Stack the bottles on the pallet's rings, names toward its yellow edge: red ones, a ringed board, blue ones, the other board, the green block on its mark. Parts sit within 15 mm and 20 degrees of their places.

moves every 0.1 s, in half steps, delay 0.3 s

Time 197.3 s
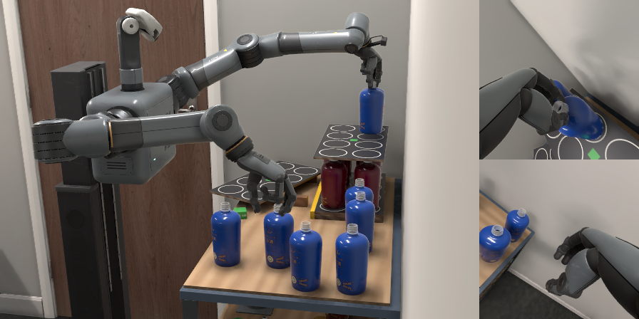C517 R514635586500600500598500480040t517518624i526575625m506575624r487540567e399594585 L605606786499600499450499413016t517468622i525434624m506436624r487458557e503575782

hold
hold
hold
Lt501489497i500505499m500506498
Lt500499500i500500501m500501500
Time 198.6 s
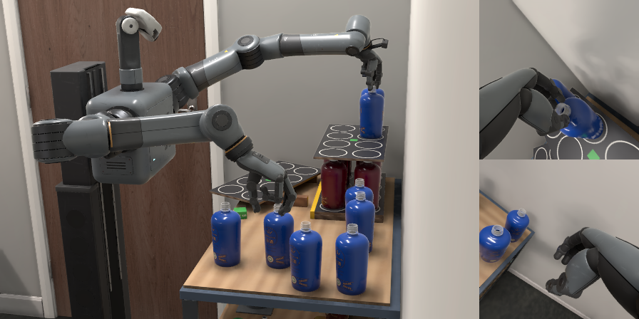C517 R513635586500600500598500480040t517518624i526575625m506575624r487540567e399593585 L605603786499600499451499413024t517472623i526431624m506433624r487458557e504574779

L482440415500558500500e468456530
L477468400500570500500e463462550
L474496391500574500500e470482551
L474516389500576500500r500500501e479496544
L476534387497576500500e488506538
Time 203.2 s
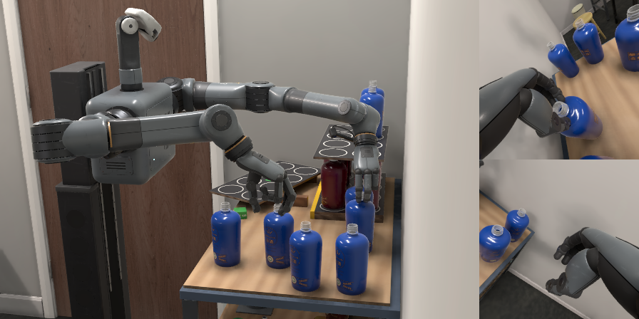C517 R513635586500600500598500480040t517518624i526575625m506575624r487540567e399594585 L578661673499600499505501600024t517474623i525433624m506432624r487459566e512606750

Lm500504500
Lm500505500
Lt500494499i500504499m500502499
Lt502483496i499510497m500506497r500499498
Lt503474492i499514496m500509495r500500497
L500496500t502481495i499509498m500508497
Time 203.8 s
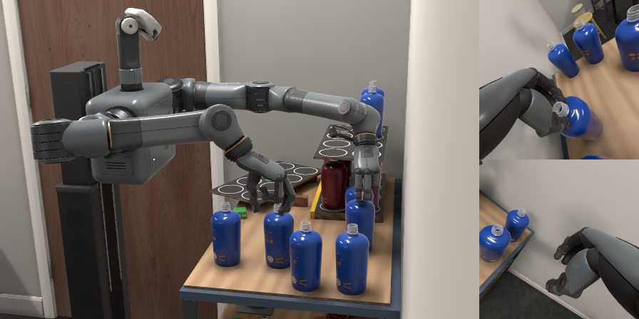C517 R513635586500600500598500480040t517518624i526575625m506575624r487540567e399594585 L578661673499600499505501600024t517476623i525432625m506439625r487460566e512606750

L500484500t501483495m500508497r500500497
L500470500r500500497
L500462500t502481493i499511496m500510495r500500497e499474499
L499462499t503478493i499513496m500511495r500500497e499474496
L500474500t503476491i499513495m500512494e499486499
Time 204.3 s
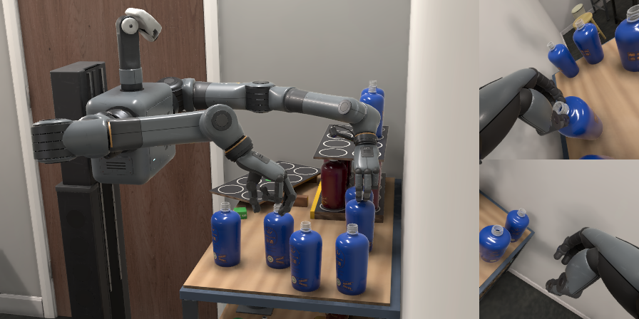C517 R514635586500600500598500480040t517518624i526575625m506575624r487540567e399594585 L578659673499600499505501600017t517471623i525436625m506439624r487460562e512605750

L499488501t503476492r500499498e501496501
L499498501i499513496r500499498
Lm500511495
L500494500
L497484500500494500500r500499499
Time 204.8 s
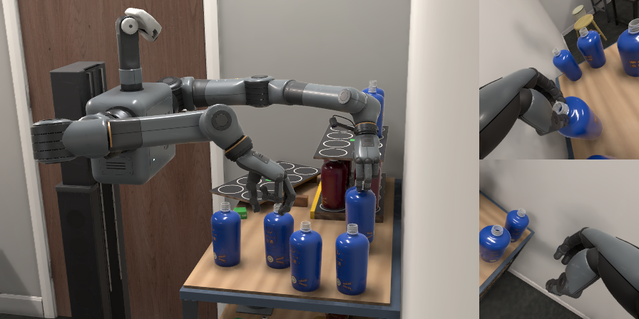C517 R513635586500600500598500480040t517518624i526575625m506575624r487540567e399594585 L578653673499600499505501600016t516471623i525437624m506439624r487459559e512602750

L496466499500484500500
L493440502500472500500
L490414504500458500500
L487394510500446500500
L488384519499436499500e478410560
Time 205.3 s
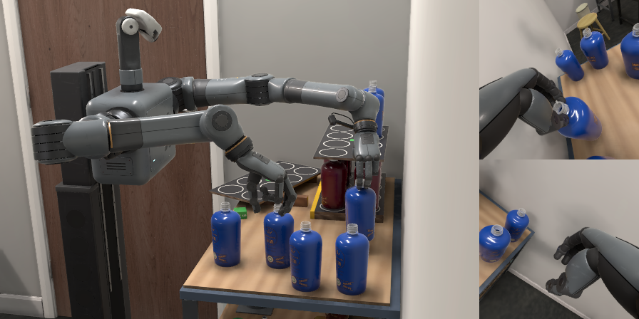C517 R514635586500600500598500480040t517518624i526575625m506575624r487540567e399594585 L578648673499600500496500600016t516470623i525436625m506439624r487458557e512598756

L488388530499432499500e470406551
L489396543499432501500e464414543
L494408558500430503500
L498420574501430501500
L500440592500432500500
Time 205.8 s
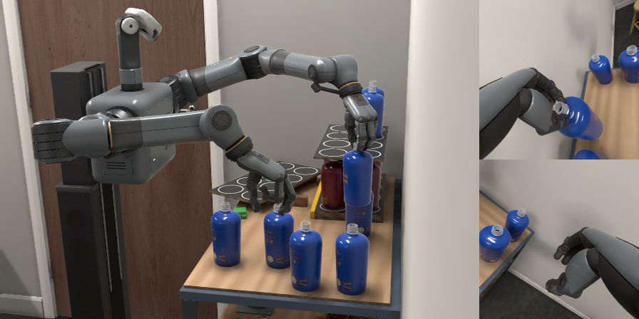C517 R513635586500600500598500480040t517518624i526575625m506575624r487540567e399594585 L575620678500600500444501583016t516470623i525436625m506439624r487458557e506575771

L502454605500434500500e463464550
L505470616501436501500e463472550
L505480622501440501500e467484549
L506486623501442501500e468492547
L506486623501442501500e471494541
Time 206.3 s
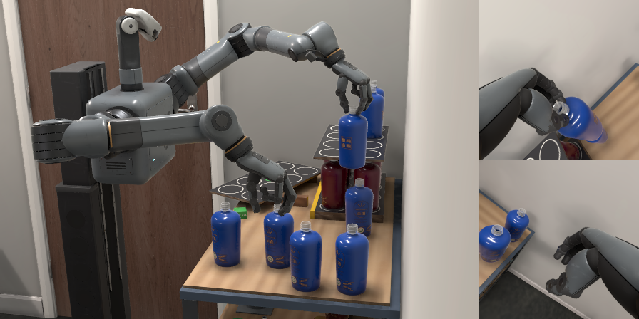C517 R513635586500600500598500480040t517518624i526575625m506575624r487540567e399593585 L575603702500600499405501532016t516470623i525436625m506439624r487458557e495563785

L505486624501442501500e475496537
L503488623501442501500e478500531
L502488622501442501500e481502526
L502490622501442501500e483504523
L503490623501442501500e488504519
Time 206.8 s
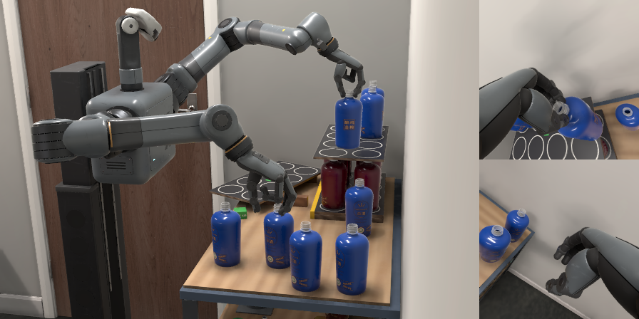C517 R513635586500600500598500480040t517518624i526575625m506575624r487540567e399593585 L577599736500600499403500476016t516470623i525436625m506439624r487458557e488562797

L502492624501440501500e492504514
L503496623501442501500e499506510
L508500624501442501500e504508504
L513504621501442501500e513510496
L515508620501442501500e521510487
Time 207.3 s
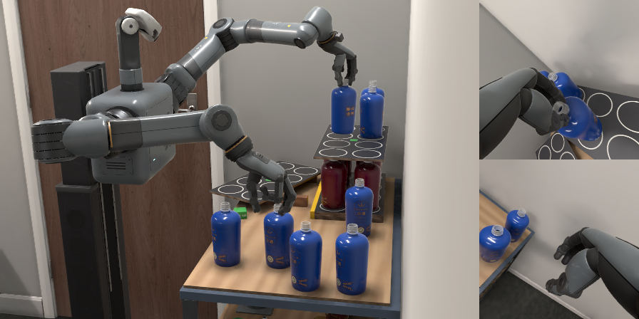C517 R513635586500600500598500480040t517518624i526575625m506575624r487540567e399593585 L578597770500600499430500428016t516470623i525436625m506439624r487458557e484563803

L519514619501442501500e528514480
L520518614500444500500e538520473
L518522596503454500500e541524470
L515524573503464500500e536526471
L508526541500478500500e522520483
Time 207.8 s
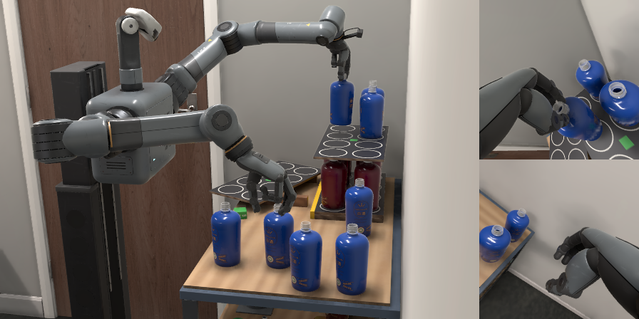C517 R513635586500600500598500480040t517518624i526575625m506575624r487540567e399593585 L583600804500600499479499402016t516470623i525436625m506439624r487458557e490567799

L502528516500492500500
L499522504
L497514500
L499506499501500499500
hold
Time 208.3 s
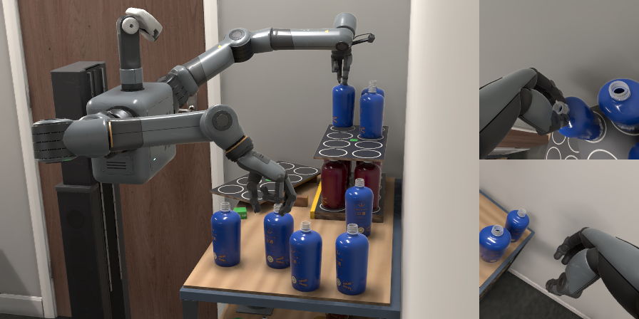C517 R514635586500600500598500480040t517518624i526575625m506575624r487540567e399593585 L586608818500600499502499400016t516470623i525436625m506439624r487458557e495572796

hold
Lt502482494i499510497m500508497r500499500
L500502500499500501500t501494498i500504499m500503499r500499500
L500500500t500501500i500499500m500499500r500501500
L500496500t500501500m500499500r500501500
L500482500t500501500i500498500m500498500
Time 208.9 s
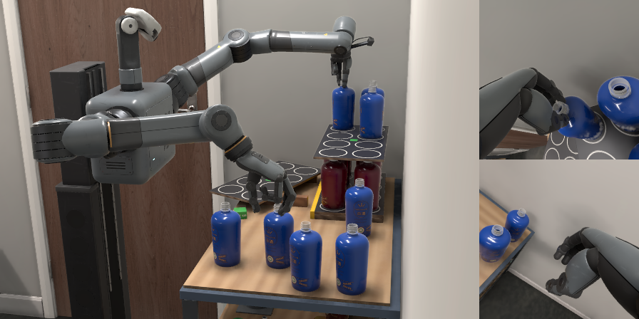C517 R513635586500600500598500480040t517518624i526575625m506575624r487540567e399593585 L586609817500600500502500400016t516471623i525436625m506439624r486457557e495572796

L500460497t500502500i500498500m500498500
L497428489500502500500t500505500i501495500m500493500r500500502
L491404475500506500500t500509500i501491500m500489500r500501505
L479406449500512500500t500507500r500501505e484460482
L471422424500520500500r500501506
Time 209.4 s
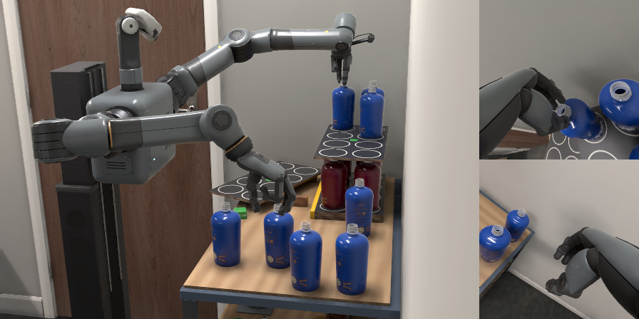C517 R513635586500600500598500480040t517518624i526575625m506575624r487540567e399593585 L586603817500600499502499400022t516474623i525434625m506436624r487458557e496570793

L462444404500524500500r500501505
L457466392500526500500r500500504
L459486387500528500500e466476517
L459500385499530501500t501500500r500500501e472478512
L456510382499530501500e480484509
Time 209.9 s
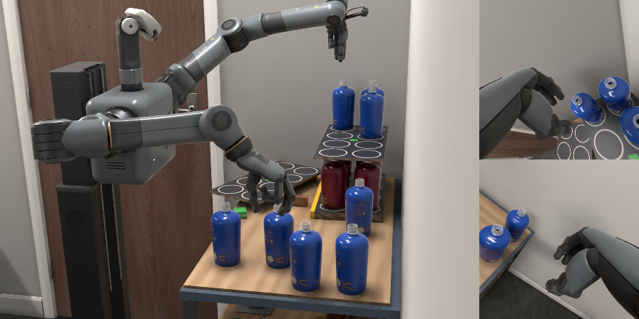C517 R513635586500600500598500480040t517518624i526575625m506575624r487540567e399594585 L578582798500600499485499401039t516481623i526425625m506425624r487460565e488561795

L454518383499530501500e487490504
L457526386499530501500e494492497
L457532386499528501500e498492490
L457538389499528501500e503492486
L459542390499528501500e507492482
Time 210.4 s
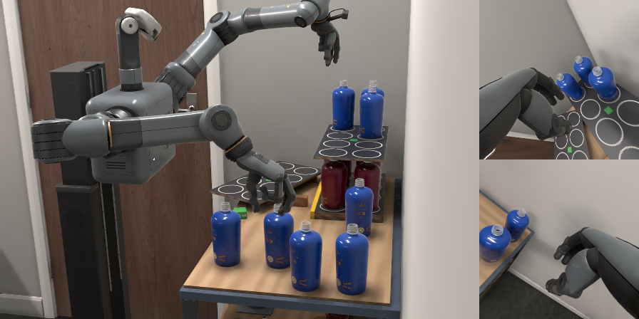C517 R513635586500600500598500480040t517518624i526575625m506575624r487540567e399593585 L566583766501600500458500409040t517482623i526425625m506425624r487460566e483556797

L460548392499528501500e511492477
L460552395499526501500e514494472
L460554397499526501500e518496467
L460556397499526501500e519498463
L462558399499526501500e521498456
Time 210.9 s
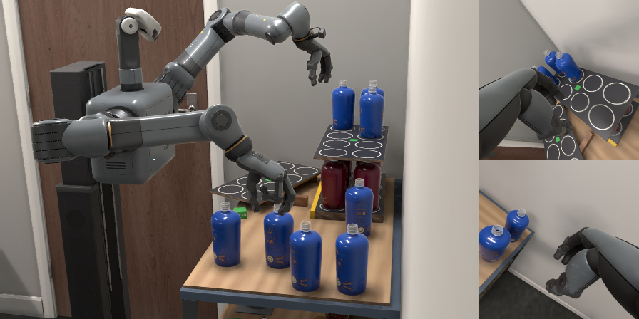C517 R513635586500600500598500480040t517518624i526575625m506575624r487540567e399593585 L553595736500600501435501424040t517482623i526425625m506425624r487460566e485554791

L462560399499526501500e522500452
L462562402497526500500e523502447
L462564402499526499500
L463564403500526500500
L463566403499526501500
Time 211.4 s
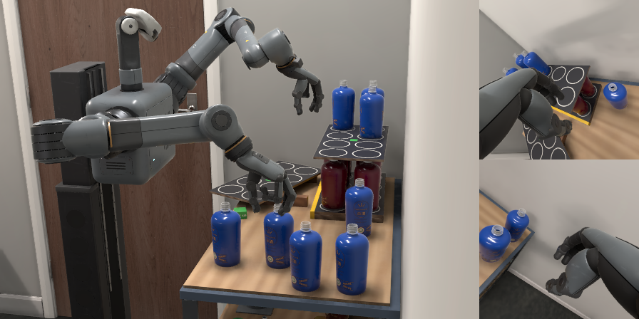C517 R513635586500600500598500480040t517518624i526575625m506575624r487540567e399594585 L542611708500600500418500442040t517482623i526425625m506425624r487460566e491554777

L463568403497524500500e520516428
L463568406499524499500e516518423
L463570406500524500500e516526421
L465570407499524501500e514532422
L468568413497522500500e510536426
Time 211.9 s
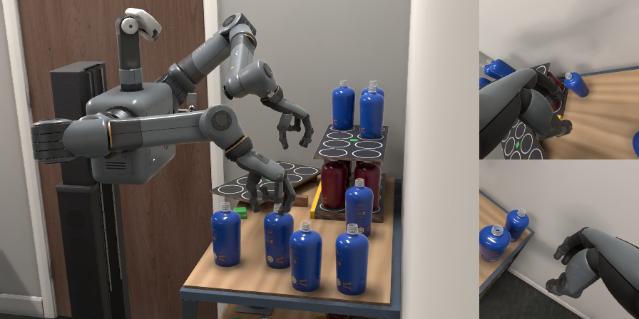C517 R513635586500600500598500480040t517518624i526575625m506575624r487540567e399594585 L531630681500600500407500463040t517482623i526425625m506425624r487460566e497558757

L471564421499520499500e505536432
L481546442499516499500e501528450
L490528465499510499500
L494512486
hold
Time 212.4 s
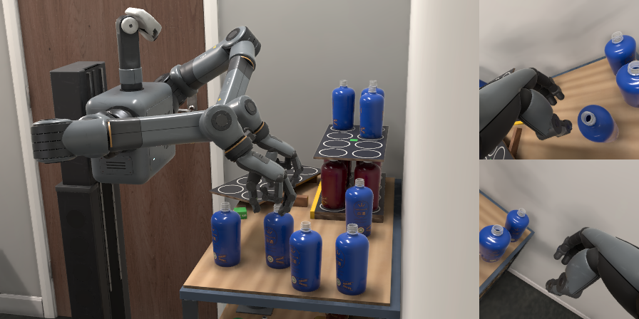C517 R513635586500600500598500480040t517518624i526575625m506575624r487540567e399593585 L521648657499600501401499484040t517482623i526425625m506425624r487460566e498567738

L501500501
hold
hold
L500508500
L499520501t500498500i500503500m500502500
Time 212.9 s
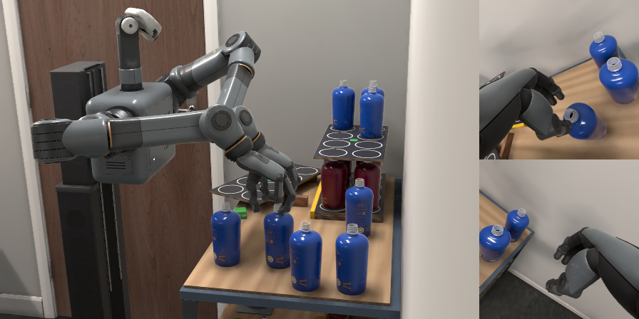C517 R513635586500600500598500480040t517518624i526575625m506575624r487540567e399593585 L521651654500600500401500486040t517482623i526425625m506425624r487460566e498568736

L499532501t500495500i500505500m500505500
L500536500i500505500
L500532500i500504500m500504500
L499524501t500501500i500501500m500501500
L500512500t500494499i500504499m500503499r500500499
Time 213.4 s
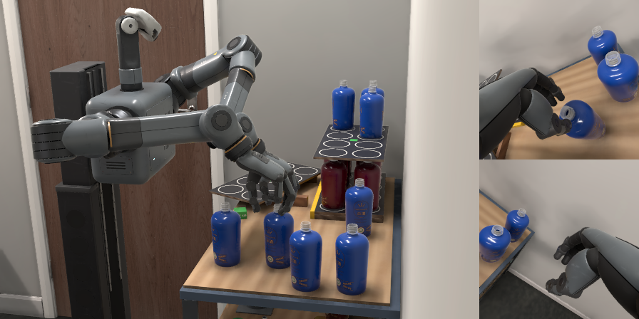C517 R513635586500600500598500480040t517518624i526575625m506575624r487540567e399593585 L520657654500600500401500486032t517478623i526429625m506429624r487460566e499572734

Lt500499500i500501500m500501500r500500501
Lt500497500i500502500m500502500r500499500
Lt501491498i500505499m500505499r500500498
Lt501482495i499510497m500509497r500500497
Lt502476493i499512497m500511496r500500497
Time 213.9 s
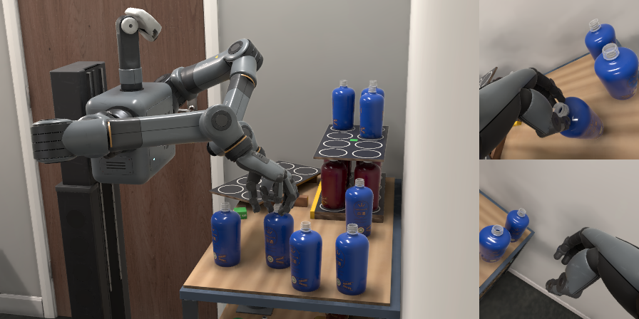C517 R513635586500600500598500480040t517518624i526575625m506575624r487540567e399593585 L520661654500600500401500486026t517475623i525432625m506432624r487460567e500573733

Lt502479493i499512496r500500497
L499496501t502482494i499512497r500500497
L500486503t502487496i499510497m500506498r500500497
L501470501t502486496i499511497m500507498r500500497
L500462500t502483494i499512496m500508497e492478509
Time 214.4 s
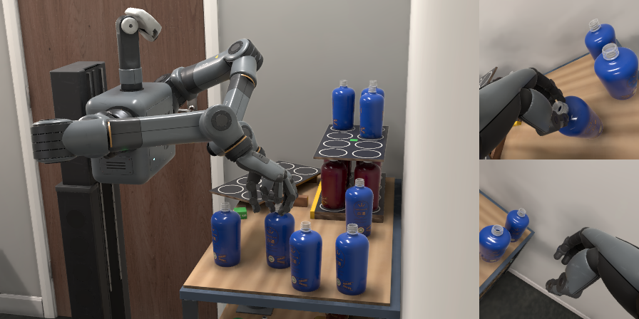C517 R513635586500600500598500480040t517518624i526575625m506575624r487540567e399593585 L520660654500600500401500486017t517469622i525435624m506437623r487460562e500573734

L499462499t502480493i499513496m500509496r500499497e492480506
L499476499t502478492i499513496m500509496e496488504
Lt503477492i499515496m500511496
Lr500499499
hold
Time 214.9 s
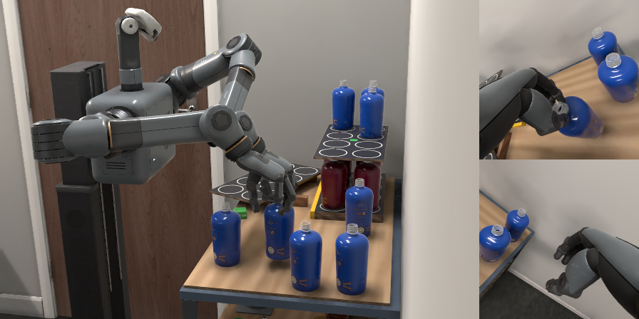C517 R513635586500600500598500480040t517518624i526575625m506575624r487540567e399593585 L520653654500600500401500486016t517469622i525436624m506437623r487459558e499569735

L500494503500502500500
L506484511500504500500
L513472521500508500500
L527450541500514500500
L540430559500520500500
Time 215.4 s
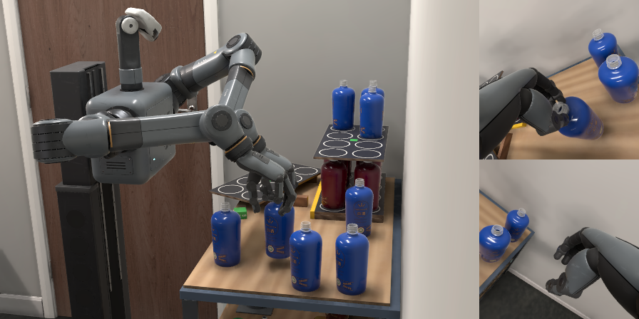C517 R513635586500600500598500480040t517518624i526575625m506575624r487540567e399593585 L521652655500600500401500488016t517470623i525436625m506438624r486458557e499569737

L546420570499522501500e494466603
L548416577499524501500e486470609
L548414580500526500500e482478611
L548416580500526500500e478488606
L546420581500524500500e473496599
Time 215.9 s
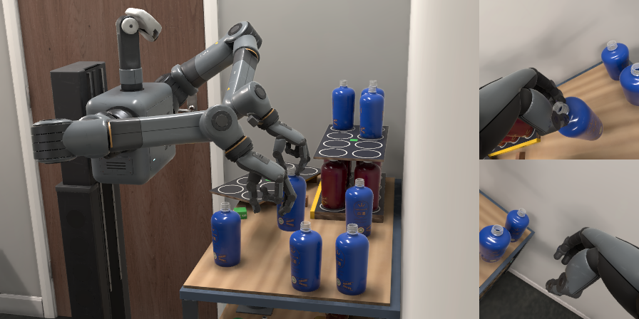C517 R513635586500600500598500480040t517518624i526575625m506575624r487540567e399594585 L532634670499600500400500506016t517470623i525436625m506438624r486458557e499561761

L547420584500524500500e470502594
L548424588500526500500e469508587
L551432591500526500500e469514578
L558442595500526500500e471518567
L564454598501526499500e477522556
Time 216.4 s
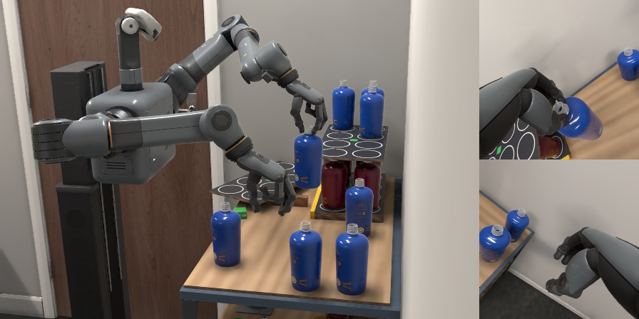C517 R513635586500600500598500480040t517518624i526575625m506575624r487540567e399593585 L546612693500600499405500531016t517470623i525436625m506438624r486458557e492560789

L568470597501526499500e482524544
L572482598500526500500e491524533
L575492598500526500500e499524521
L578498598501526499500e507522510
L578500598501524499500e517522500
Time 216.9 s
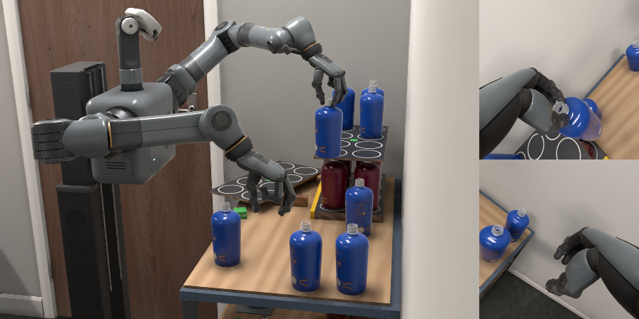C517 R513635586500600500598500480040t517518624i526575625m506575624r487540567e399594585 L564602720499600499415500553016t517470623i525436625m506438624r486458557e486567803

L578500595501524499500e525522488
L578500595501526499500e536524474
L578500592501524499500e546522455
L569504584501520499500e551522444
L556510568503518497500e549528438
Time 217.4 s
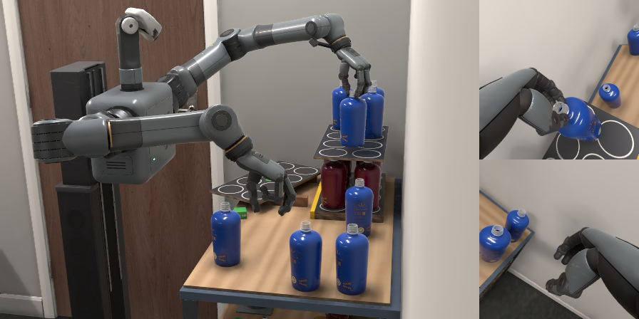C517 R513635586500600500598500480040t517518624i526575625m506575624r487540567e399593585 L586602746499600499431500572016t517470623i525436625m506438624r486458557e492573801

L533518543501510499500e533528460
L513524518501504499500
L500518506
L497512503
L499506501
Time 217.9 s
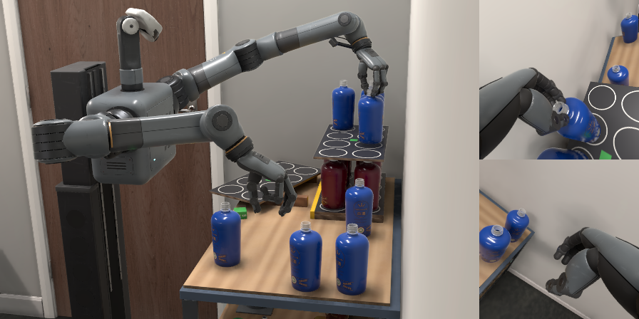C517 R514635586500600500598500480040t517518624i526575625m506575624r487540567e399594585 L600607761499600499441500581016t517470623i525436625m506438624r486458557e502580790

hold
hold
R498494487 Lt502482494i499511496m500508497
R495486473 Lt501494499i500504499m500503499
R491480455 L500502500t500501500i500499500m500499500
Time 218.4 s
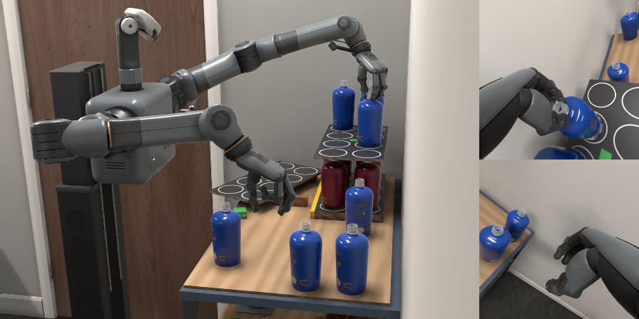C517 R513635586500600500598500480040t517518624i526575625m506575624r487540567e399594585 L599608761500600499441501581016t517470623i525436625m506438624r486458557e502581791

R488480438 L501498501t500501500i500499500
R485494427 L501484501t500501500i500498500m500498500
R483510428 L499468499t500502500i500498500m500498500
R488518446 L491454483t500505500i501494500m500494500r500501502
R492518468 L484450465500498500500t500510500i501491500m500490500r500501505
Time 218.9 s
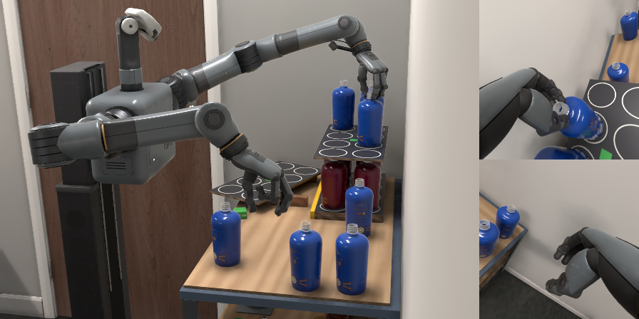C517 R510631572500600500598500480040t517518624i526575625m506575624r487540567e397597585 L600607761500600499441500581021t517473623i525434625m506436624r486458557e502580790

R497512486 L471460435499494501500t500507501r500502506
L460472409499492501500m500495501r500501506e475474526
L455484395500492500500t500501500i500499500r500501505e473474522
L450492390500492500500e483480512
L452502389500492500500r500500502e489486503
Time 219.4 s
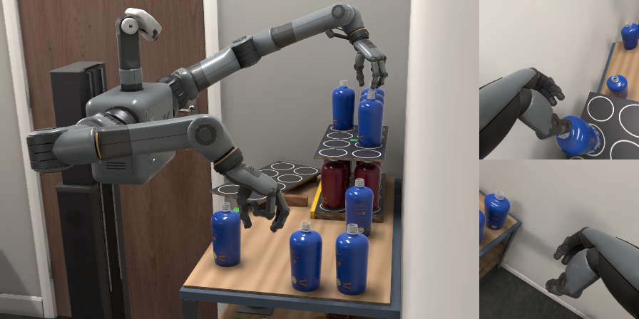C517 R508635564500600500598500480040t517518624i526575625m506575624r487540567e397598585 L593596748500600499438500579039t517481624i526425625m506426624r487460563e499575792

L453510390500492500500e494486494
R500500500 L453518390499492501500e498486487
L453524393499492501500e503486480
L452530392499492499500e505488474
L453536393499492499500e508490469
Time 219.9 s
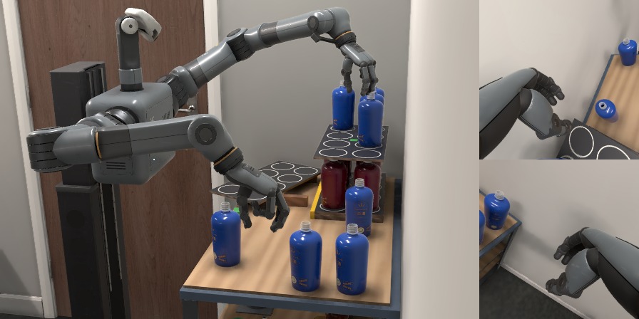C517 R508635564500600500598500480040t517518624i526575625m506575624r487540567e397598585 L579598718499600500432500573039t517481623i526425625m506425625r487460566e496570791

L453540396499492501500e512492462
L455544400499492501500e515492456
L456550402500492500500e515494447
L456552402500492500500e515496442
L456554402500494500500e515500436
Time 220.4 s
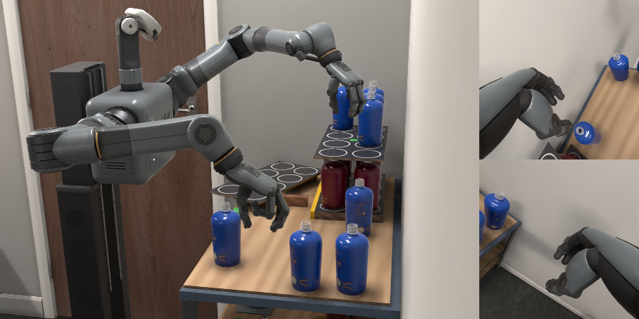C517 R508635564500600500598500480040t517518624i526575625m506575624r487540567e397598585 L566608689499600500426500568039t517481623i526425625m506425625r487460566e499567781

L458556403499494499500e515504430
L458558403499492499500e512508425
L459558404500492500500e509512419
L456560404500492500500e506516414
L459560407499492499500e500522414
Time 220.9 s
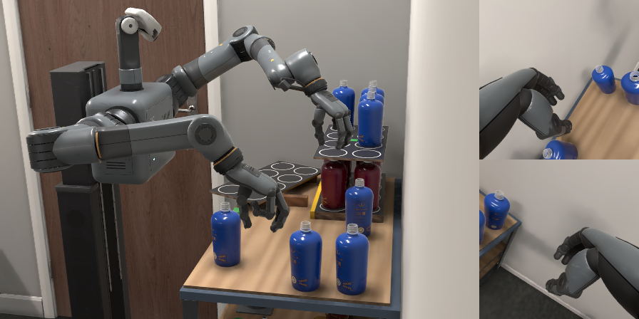C517 R508635564500600500598500480040t517518624i526575625m506575624r487540567e397598585 L554623661500600500422500562039t517481623i526425625m506425625r487460566e503567763

L459562407499494499500e496528412
L460562409500494500500e490534410
L463562414500494500500e485538413
L466558423499494499500
L474542444499496499500
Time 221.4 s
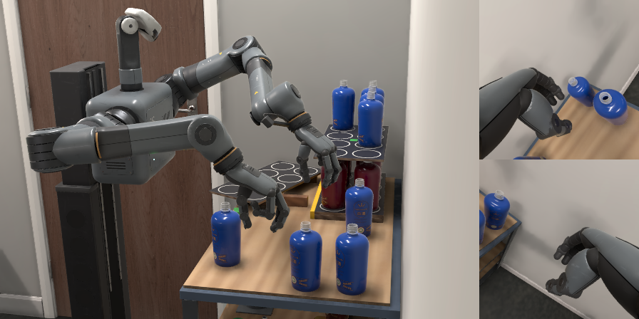C517 R508635564500600500598500480040t517518624i526575625m506575624r487540567e397598585 L542641635499600500418499557039t517481623i526425625m506425625r487460566e502574737

L484524468
L494510486497498500500
hold
L500500500500500500500
hold
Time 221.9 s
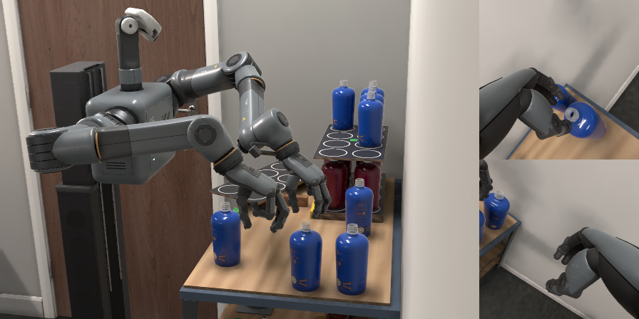C517 R508635564500600500598500480040t517518624i526575625m506575624r487540567e397598585 L536651622499600500415499553039t517481623i526425625m506425625r487460566e498582724

hold
L500508503
L500520503t500497500i500503500m500503500
L500532500t500495500i499506500m500506500
L500538500
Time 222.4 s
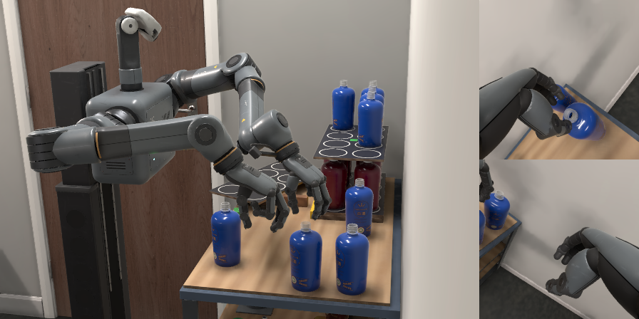C517 R508635564500600500598500480040t517518624i526575625m506575624r487540567e397598585 L536652622499600500415499553039t517481623i526425625m506425625r487460566e498582724

L500534500t500496500e498510493
L500524500t500494499i500504499m500503499
L499512501t500499500i500501500m500500499
L499504501
Lm500499500
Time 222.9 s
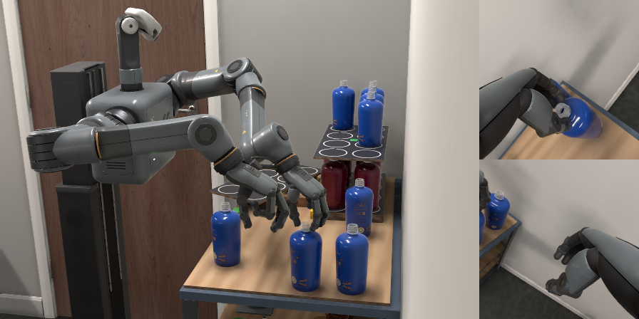C517 R508635564500600500598500480040t517518624i526575625m506575624r487540567e397598585 L536660622499600500415499553027t517475623i525431625m506432625r487460566e499586722

Lt500499501i500503500m500502501
Lt500496500i499506500m500504501
Lt500495500m500504500
Lt500494500i499506500m500506500
Lt500499500i500501500m500505500
Lm500505500
